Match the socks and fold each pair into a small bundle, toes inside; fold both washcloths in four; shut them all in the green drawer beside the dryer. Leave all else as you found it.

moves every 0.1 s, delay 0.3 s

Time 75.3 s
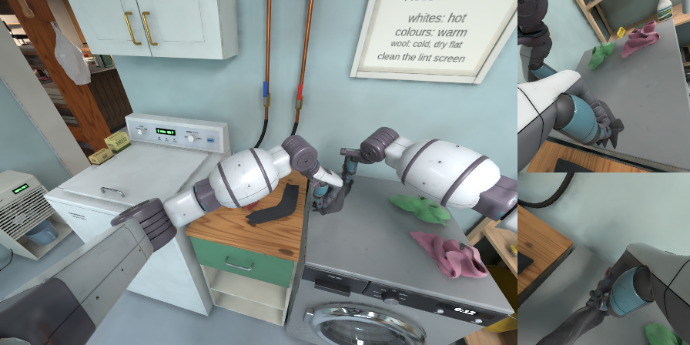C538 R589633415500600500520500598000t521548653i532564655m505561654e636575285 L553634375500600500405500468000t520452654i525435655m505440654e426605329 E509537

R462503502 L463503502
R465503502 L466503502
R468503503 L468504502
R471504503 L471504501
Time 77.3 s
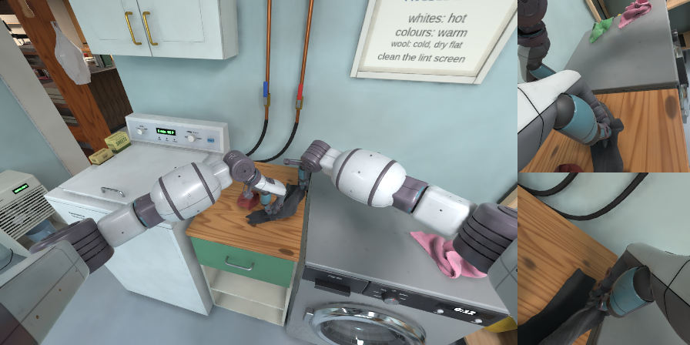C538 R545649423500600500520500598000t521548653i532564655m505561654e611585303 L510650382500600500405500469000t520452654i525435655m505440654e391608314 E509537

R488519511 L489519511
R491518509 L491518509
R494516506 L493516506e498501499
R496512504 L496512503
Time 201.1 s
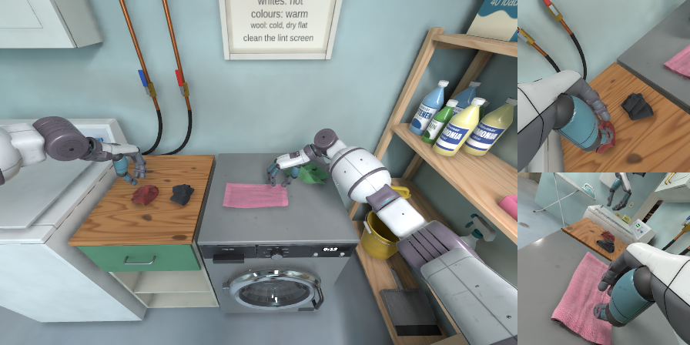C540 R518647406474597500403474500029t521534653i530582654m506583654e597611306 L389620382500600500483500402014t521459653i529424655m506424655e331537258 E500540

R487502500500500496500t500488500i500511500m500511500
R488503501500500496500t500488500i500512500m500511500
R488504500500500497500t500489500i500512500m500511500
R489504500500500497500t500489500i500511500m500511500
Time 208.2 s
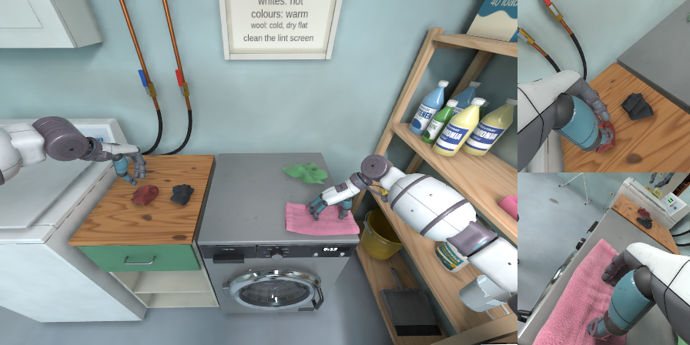C540 R567662373499600500400499500079t521507654i530606654m506607654e635608275 L389620382500600500483500402014t521459653i529424655m506424655e331537258 E500540

R504501498
hold
hold
hold
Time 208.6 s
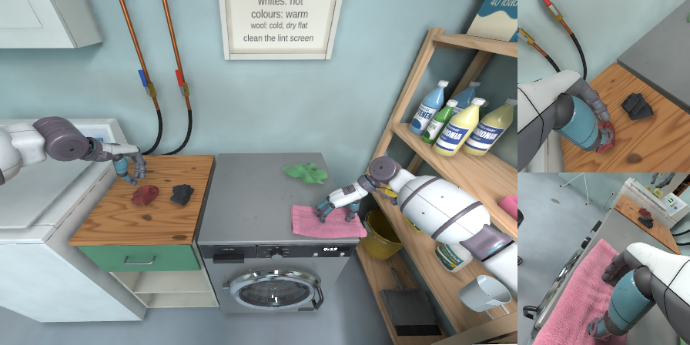C540 R571662370499600500400499500079t521507654i530606654m506607654e638606271 L389620382500600500483500402014t521459653i529424655m506424655e331537258 E500540

hold
hold
R500501500
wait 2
R502495500500500502500t500505500i500496500m500497500
R504489500500500504500t501515500i500490500m500494500
R508485501500500506500t501525498i500484499m500491499
R512485501500500509500t502527496i500482498m500489498
R518487500500501512500t500496500i500501501m500500501
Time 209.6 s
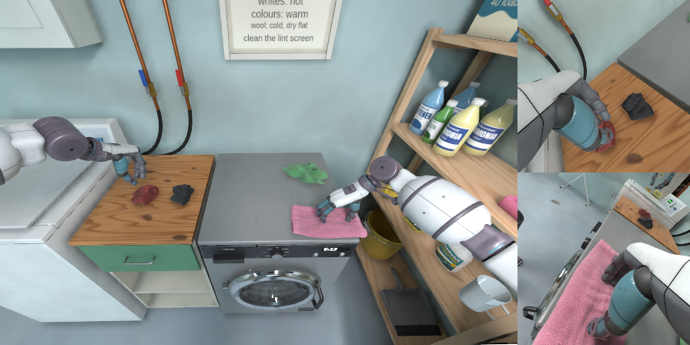C540 R572661370497600500400497500075t521509654i530604654m506605654e639606271 L389621382500600500483500402014t521459653i529424655m506424655e331537258 E500540

R523490500500501514500t499490501i500503501m500500501
R526492500500500515500t499491502i500504501m500498501
R528494501500500515500m500495500
R529496501500500515500m500495500
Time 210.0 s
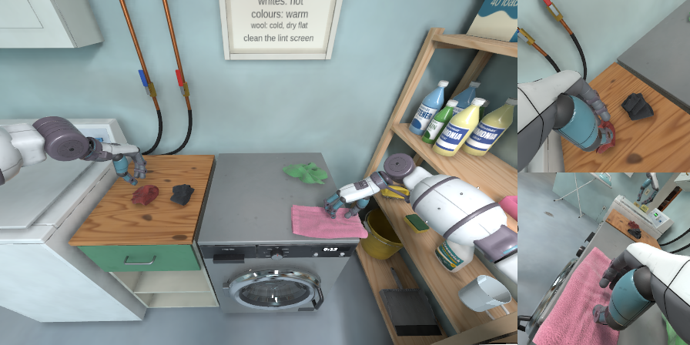C540 R577655370484599500401484501047t522528652i530591654m506598654e641605268 L389620382500600500483500402014t521459653i529424655m506424655e331537258 E500540

R529498500500500515500t500507499i500496500m500499500
R527500500500500515500t501515498i500491499m500497500
R523501500500500514500t499500500i500501500m500499500e496505502
R513502500i500503500
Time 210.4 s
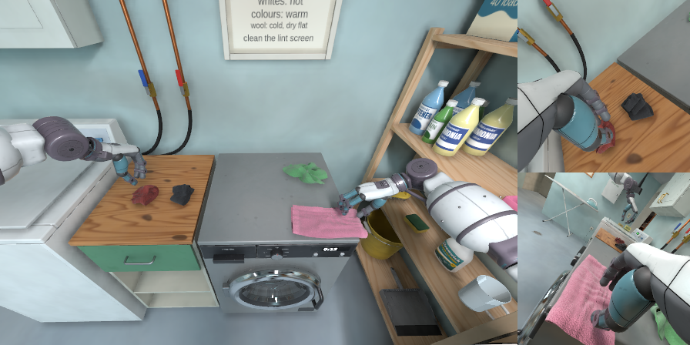C540 R587652370464593501407464500050t522523653i530593654m506594654e641607265 L389620382500600500483500402014t521459653i529424655m506424655e331537258 E500540

hold
Rt500496500
hold
R502501500500500501500 L500500500
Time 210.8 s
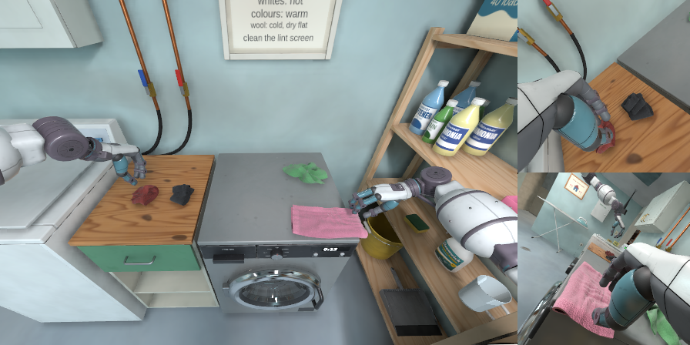C541 R594652370449586501414449500046t521526653i530591654m506592654e640609265 L389620382500600500483500402014t521459653i529424655m506424655e331537258 E500540

R506502500500500504500
R510506500500500508500
R514509499500500512500
R514513499500500514500
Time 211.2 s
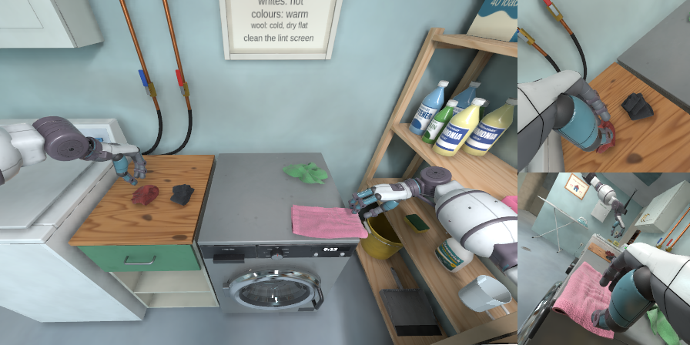C540 R594652370449586501414449500048t521524653i530592654m506592654e640609265 L389620382500600500483500402014t521459653i529424655m506424655e331537258 E500540

R513514500499500514500
R508515501499500513500
R505516501500500513500
R502518500500500512500
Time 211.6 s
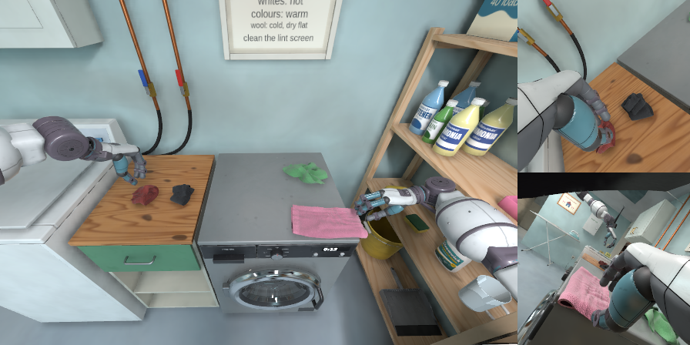C540 R599655370435576501424435500048t521524653i530592654m506592654e636612267 L389620382500600500483500402014t521459653i529424655m506424655e331537258 E500540

R501520500500500512500
R501519501500500510500
R501518500500499508500
R500511500500499505500
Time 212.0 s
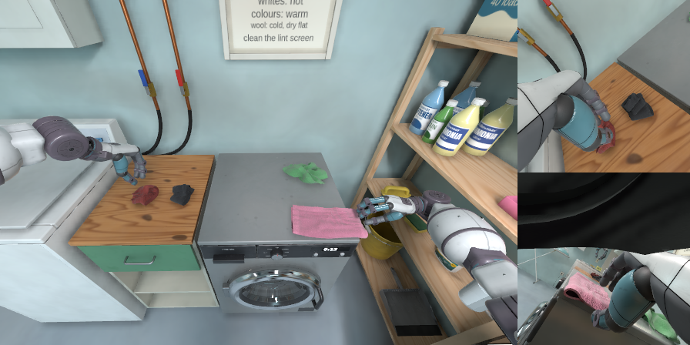C540 R600661370422563501437422500048t521524653i530592654m506592654e628617273 L389620382500600500483500402014t521459653i529424655m506424655e331537258 E500540

R499506500
hold
hold
hold
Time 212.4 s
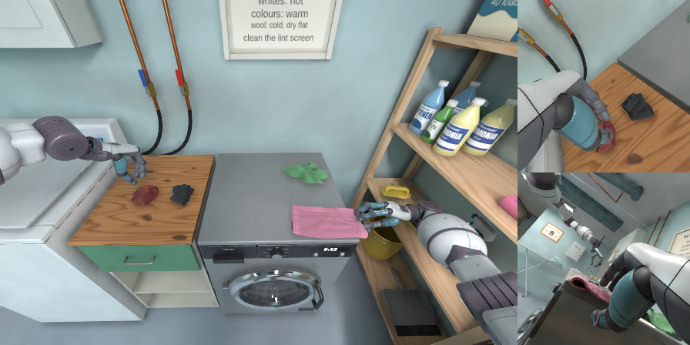C541 R600667370416554501446416500048t521524653i530592654m506592654e620619281 L389620382500600500483500402014t521459653i529424655m506424655e331537258 E500540

R495500500t500502500m500499500
R490499500t500505500i500496500m500496500
R487498500m500495500
R488497500t500504500i500496500
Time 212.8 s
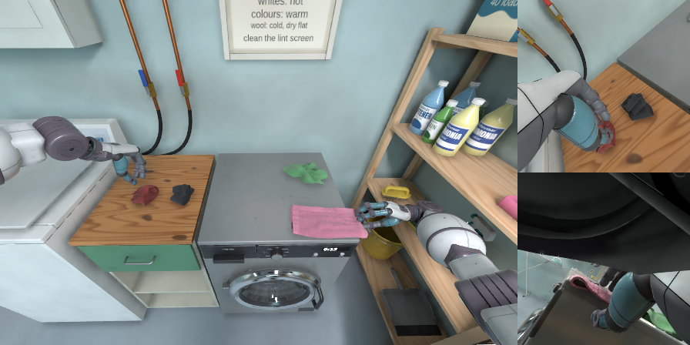C540 R600667370416554500446416500048t521524653i530592654m506592654e620618283 L389620382500600500483500402014t521459653i529424655m506424655e331537258 E500540

R491498499t500504500i500496500m500495500e504503492
R494498500i500496500m500495500e504501494
R496498500t500503500i500496500
R495498500t500503500i500496500m500495500
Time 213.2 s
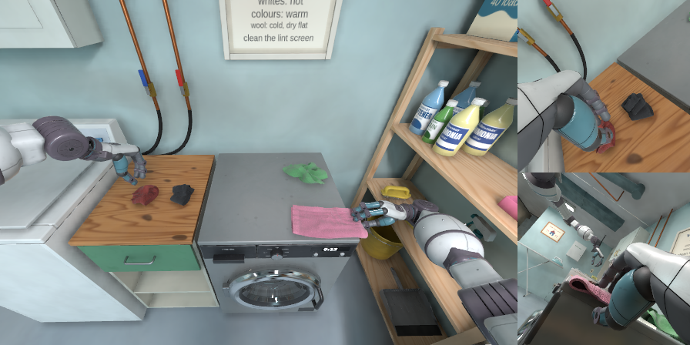C540 R595666370416555500445416500039t521529653i530588654m506587654e620621279 L389620382500600500483500402014t521459653i529424655m506424655e331537258 E500540

R497498500t500504500i500496500m500496500
R499497500t500504500i500496500m500495500
R500497500t500504500i500496500m500495500
R499498500t500504500i500496500m500495500
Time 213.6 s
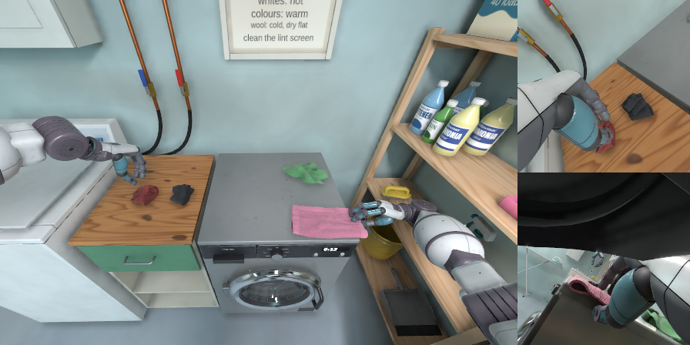C540 R593666370416555500445416500030t522532653i530583654m506582654e621621277 L389620382500600500483500402014t521459653i529424655m506424655e331537258 E500540

Rt500504500i500496500m500495500
Rt500504500i500496500m500495500
Rt500504500i500496500m500495500
Rt499504500i500496500m500495500
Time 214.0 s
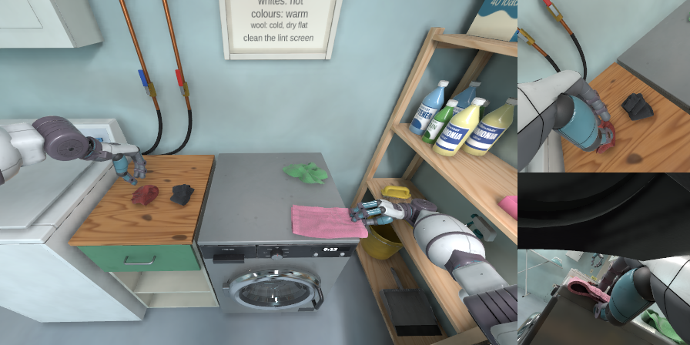C540 R593665370416555500445416500020t522537653i530578654m506576654e622621276 L389620382500600500483500402014t521459653i529424655m506424655e331537258 E500540

Rt499504500i500496500m500495500
Rt500504500i500496500m500495500
Rt500505500i500496500m500495500
Rt500505500i500495500m500495500
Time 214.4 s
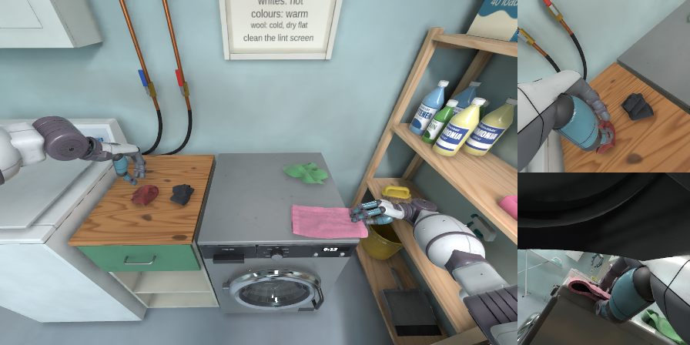C540 R593664370416555500445416500010t521541653i530573654m506570654e622621276 L389620382500600500483500402014t521459653i529424655m506424655e331537258 E500540

Rt500506500i500495500m500494500
Rt500505500i500494500m500494499
Rt500502499i500493499m500497498
Ri500492499
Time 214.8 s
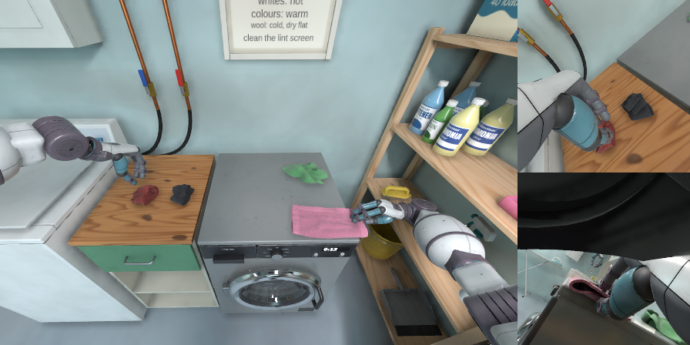C540 R593664370416555500445416500004t521544654i530570655m506566656e622621276 L389620382500600500483500402014t521459653i529424655m506424655e331537258 E500540

Rt501516496i500491497m501493497
Rt502526492i499486494m501489496
Rt504535487i499481491m501487494
hold
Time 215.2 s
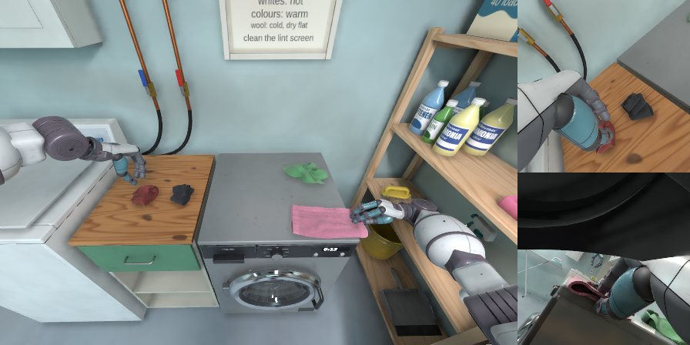C540 R593664370416554500446416500003t521542654i530566656m505565655e622621276 L389620382500600500483500402014t521459653i529424655m506424655e331537258 E500540

R500498500500500498500
R499493500500500496500
R497486500500500492500
R495480500500500489500
R494476500500500487500
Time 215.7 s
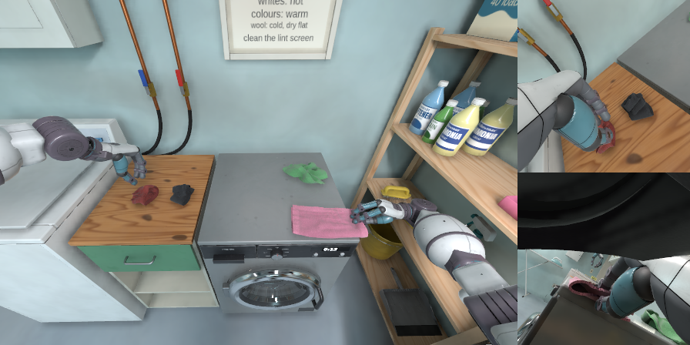C540 R593664370417555500445417500000t522545654i531566655m505564656e622621276 L389620382500600500483500402014t521459653i529424655m506424655e331537258 E500540

R492476499500500487500
R490477499500500487500e522484486
R489479499500500487500
R488479500500500487500
